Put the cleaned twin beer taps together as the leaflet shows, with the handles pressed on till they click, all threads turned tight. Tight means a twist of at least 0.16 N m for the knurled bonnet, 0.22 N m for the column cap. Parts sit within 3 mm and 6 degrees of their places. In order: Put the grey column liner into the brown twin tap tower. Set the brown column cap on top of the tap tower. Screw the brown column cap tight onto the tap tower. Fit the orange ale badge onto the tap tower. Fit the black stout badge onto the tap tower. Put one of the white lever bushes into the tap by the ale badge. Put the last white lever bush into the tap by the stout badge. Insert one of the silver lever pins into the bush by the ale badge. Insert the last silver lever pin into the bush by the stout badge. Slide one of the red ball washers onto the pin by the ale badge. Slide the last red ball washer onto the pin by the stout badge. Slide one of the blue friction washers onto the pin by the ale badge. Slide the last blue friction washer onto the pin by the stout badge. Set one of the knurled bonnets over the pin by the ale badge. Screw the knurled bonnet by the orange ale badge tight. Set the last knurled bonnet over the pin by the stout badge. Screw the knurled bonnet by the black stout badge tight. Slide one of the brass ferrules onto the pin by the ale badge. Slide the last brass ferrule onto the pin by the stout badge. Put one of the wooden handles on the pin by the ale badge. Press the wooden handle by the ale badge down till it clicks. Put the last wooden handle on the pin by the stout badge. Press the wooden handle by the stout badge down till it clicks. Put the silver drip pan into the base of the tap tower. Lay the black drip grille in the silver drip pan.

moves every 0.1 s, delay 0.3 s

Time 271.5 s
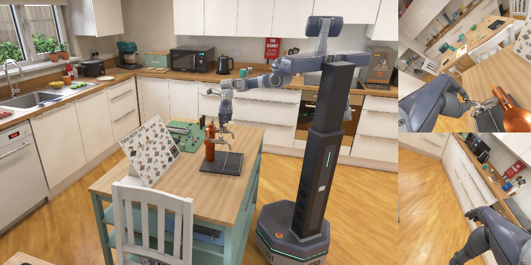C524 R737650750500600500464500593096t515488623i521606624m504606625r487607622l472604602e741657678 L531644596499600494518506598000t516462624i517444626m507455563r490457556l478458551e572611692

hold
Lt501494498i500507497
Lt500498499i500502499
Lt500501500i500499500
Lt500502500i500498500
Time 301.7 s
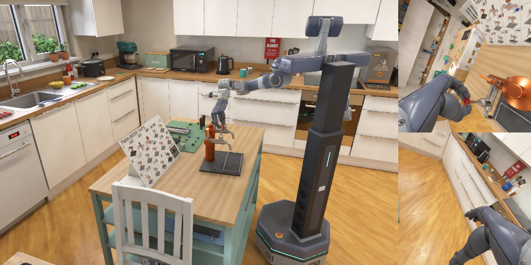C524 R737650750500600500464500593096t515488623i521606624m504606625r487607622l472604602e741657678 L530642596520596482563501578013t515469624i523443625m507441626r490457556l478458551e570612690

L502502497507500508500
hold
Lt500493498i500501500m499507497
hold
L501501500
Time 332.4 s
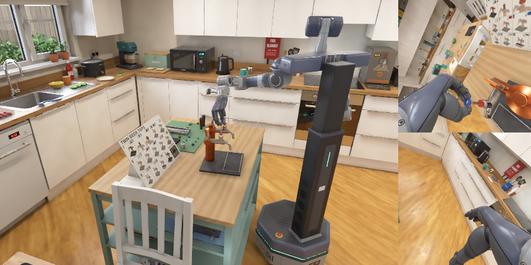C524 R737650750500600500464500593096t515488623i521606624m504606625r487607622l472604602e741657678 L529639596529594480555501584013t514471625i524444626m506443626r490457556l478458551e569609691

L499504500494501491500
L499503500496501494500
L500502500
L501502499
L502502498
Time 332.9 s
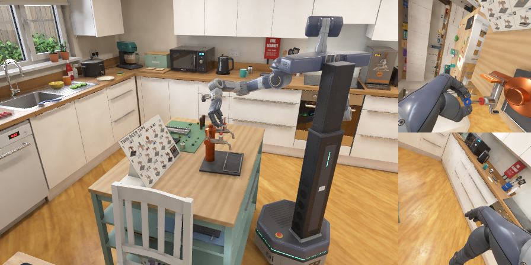C524 R737650750500600500464500593096t515488623i521606624m504606625r487607622l472604602e741657678 L528641597546583468556501583013t515471625i524444626m506443626r490457556l478458551e571616689

hold
L502500498
L503500498
L503500498
L502499498501500501500
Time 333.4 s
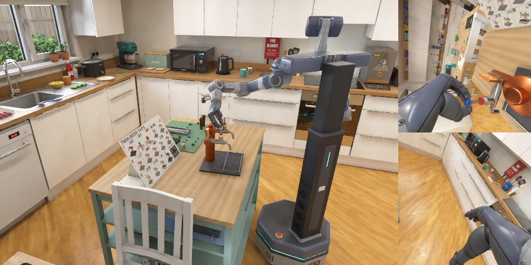C524 R737650750500600500464500593096t515488623i521606624m504606625r487607622l472604602e741657678 L529642596546582468556501583013t515471625i524444626m506443626r490457556l478458551e572617689

L502499498504500507500e498490503
L503499497509500513500
L505499497511500515500
L505499497511500516500
L503500497510500516500
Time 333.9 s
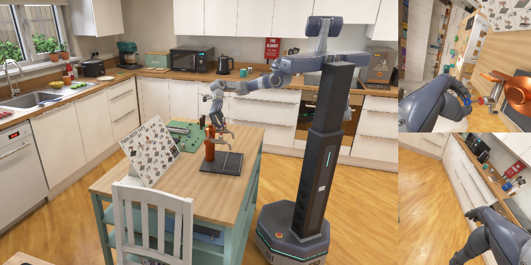C524 R737650750500600500464500593096t515488623i521606624m504606625r487607622l472604602e741657678 L529642596538589473556501583013t515471625i524444626m506443626r490457556l478458551e571613690

L502501497510499516500
L503502497511500516500
L503503498510500515500
L502501498506500509500
L501500499502500503500
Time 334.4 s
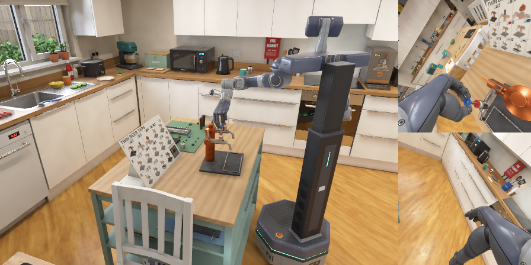C524 R737650750500600500464500593096t515488623i521606624m504606625r487607622l472604602e741657678 L530643596508599493555501583013t515471625i524444626m506443626r490457556l478458551e568605691

hold
hold
L501506499e501500501
L501513499
L500514499
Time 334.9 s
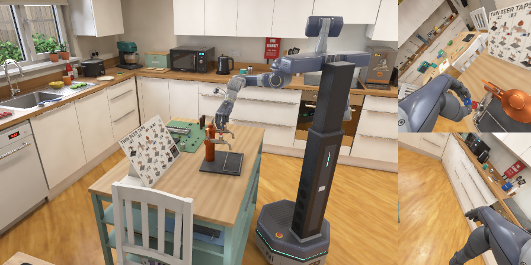C524 R737650750500600500464500593096t515488623i521606624m504606625r487607622l472604602e741657678 L530644596500600498555502584013t515471625i524444626m506443626r490457556l478458551e567604690

L500514499
L500511499
L501508499
L501505499
hold
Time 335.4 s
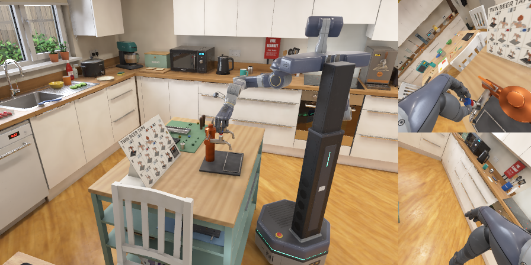C524 R737650750500600500464500593096t515488623i521606624m504606625r487607622l472604602e742657678 L530650596500600498555502584013t515471625i524444626m506443626r490457556l478458551e568607690

hold
Lt500492498i499502499m500505498
Lt500497499i500501499m500502499
Lt500501500i500499500m500499500
Lt500502500i500498500m500498500
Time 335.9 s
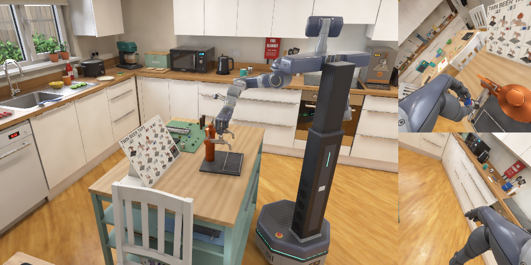C524 R737650750500600500464500593096t515488623i521606624m504606625r487607622l472604602e742657678 L530652596500600498555502584013t515471625i524444626m506443626r490457556l478458551e568608690

Lt500503500i500496500m500497500
Lt500504500i500495500m500496500
Lt500510499i500486500m500486499r500502503l501502502
Lt501506499m500488499r500503504l500501503
Lt501503500r500502507l501502506
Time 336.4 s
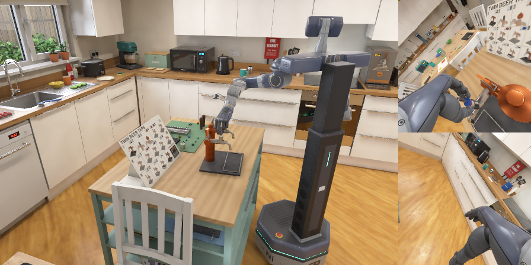C524 R737650750500600500464500593096t515488623i521606624m504606625r487607622l472604602e742657678 L530652596500600498555502584022t514475625i524439625m507438626r490457556l478458551e568608690

Lt501499500l500501504
Lr500500503
Lt500499500r500500502l500500502
L500497499r500500502
L500486499r500500502
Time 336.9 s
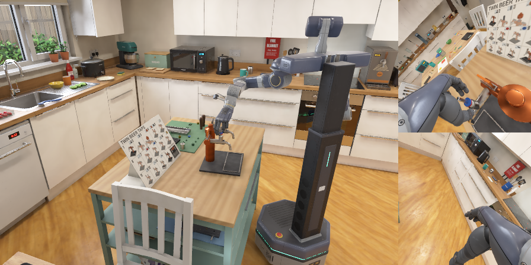C524 R737650750500600500464500593096t515488623i521606624m504606625r487607622l472604602e742657678 L530652596500600498555502584037t515479624i524428625m507427625r490460563l478460557e568608690

L500474500r500500502l500500501
L497465507500502500500e498478504
L493462518501505500500l501500501e504475510
L486473532501509500500e515484516
L481488543500512500500e525496519
L479499548500513500500e529502519
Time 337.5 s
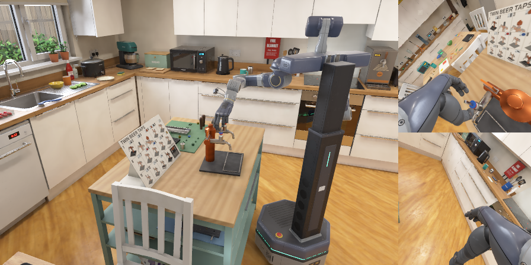C524 R737650749500600500464500593096t515488623i521606624m504606625r487607622l472604602e741657678 L528639598500600498557502582037t515479624i524428625m507427625r490460566l478460559e568599692

L478504548500513500500e528504516
L478510546500513500500e525507512
L479516545501513500500e523511509
L480521544501512500500e521511507
L481524542500512500500e518512504
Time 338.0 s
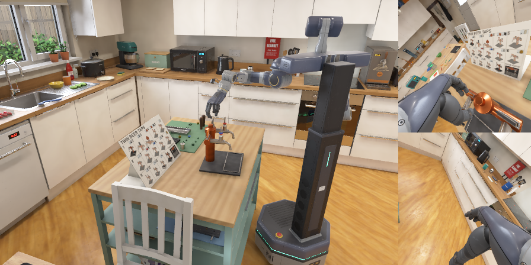C524 R737650750500600500464500593096t515488623i521606624m504606625r487607622l472604602e741657678 L517635623500600498574502567037t515479624i524428625m507427625r490460566l479460559e582600702

L481527541501512500500e514513502
L482529540501511500500e513514501
L482531539500510500500e510514499
L482531538500510500500e507514498
L483532537501511500500e505514497
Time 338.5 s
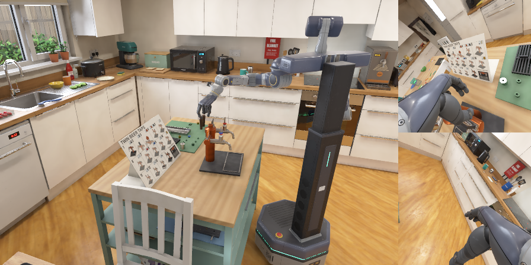C524 R737650750500600500464500593096t515488623i521606624m504606625r487607622l472604602e741657678 L506649647500600499588500548037t515479624i524428625m507427625r490460566l479460559e592607704

L484533536501511501500e502514495
L483534536501510501500e500514494
L483534537501510500500e496513493
L483534536500510500500e493512492
L483533536500510501500e491512491
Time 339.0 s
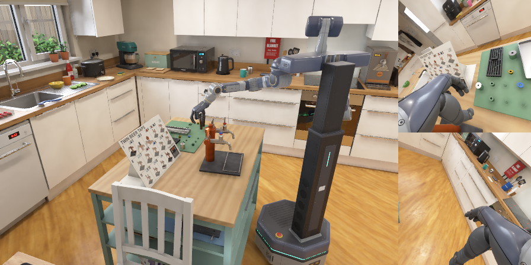C524 R737650750500600500464500593096t515488623i521606624m504606625r487607622l472604602e741657678 L496667669500600499596500530037t515479624i524428625m507427625r490460566l479460559e593615702

L483533536501510501500e488512489
L483533536501510500500e484511487
L483532534500510500500e480510485
L485531530500509501500e479509483
L490526521501506501500e483508485
